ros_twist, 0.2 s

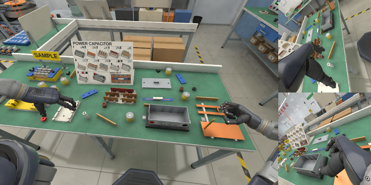R 425 -340 160, 2 94 -34, 100 -1 3, 17, tips 17 24 106, 17 70 107, 6 44 74, -10 40 66, -21 39 60. L 332 380 207, 0 0 -100, -42 91 0, 96, tips 15 12 123, 24 -105 124, 6 -106 125, -10 -40 66, -21 -39 60. Base. Head 6 50. Camera 109 9 647, 64 7 -77, 11 -99 0

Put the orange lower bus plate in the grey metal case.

right_twist: {linear: {x: -0.039, y: -0.018, z: -0.026}, angular: {x: 0.17, y: 0.07, z: -0.02}}
right_gripper: {position: 0.018}
right_thumb: {thumb_x: 0.000, thumb_y: 0.000, thumb_z: 0.000}
right_index: {index_x: 0.000, index_y: 0.000, index_z: 0.000}
right_middle: {middle_x: 0.000, middle_y: 0.000, middle_z: 0.000}
right_ring: {ring_x: 0.000, ring_y: 0.000, ring_z: 0.000}
right_little: {little_x: 0.000, little_y: 0.000, little_z: 0.000}
left_twist: {linear: {x: 0.000, y: 0.000, z: 0.000}, angular: {x: 0.00, y: 0.00, z: 0.00}}
left_gripper: {position: 0.096}
left_thumb: {thumb_x: 0.000, thumb_y: 0.000, thumb_z: 0.000}
left_index: {index_x: 0.000, index_y: 0.000, index_z: 0.000}
left_middle: {middle_x: 0.000, middle_y: 0.000, middle_z: 0.000}
left_ring: {ring_x: 0.000, ring_y: 0.000, ring_z: 0.000}
left_little: {little_x: 0.000, little_y: 0.000, little_z: 0.000}
cmd_vel: {linear: {x: 0.000, y: 0.000}, angular: {z: 0.00}}
head: {pan: 0.00, tilt: 0.00}
